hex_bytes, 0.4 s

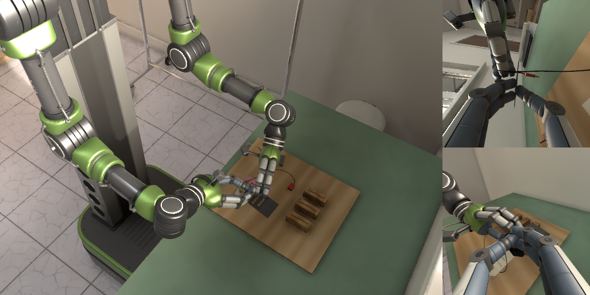R 84 904 591, 91 35 24, 25 0 -97, 0, tips 0 -4 145, 12 2 147, -12 2 147. L 119 930 604, -26 3 -96, -4 100 4, 0, tips 0 6 145, 12 -7 146, -12 -7 146. Base. Camera 1865, 1 78 63, 100 -1 0

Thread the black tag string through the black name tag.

800800800800800800DD78007038348008F18268008F1827800800800800800800FEE800800800800800800800800800800800800
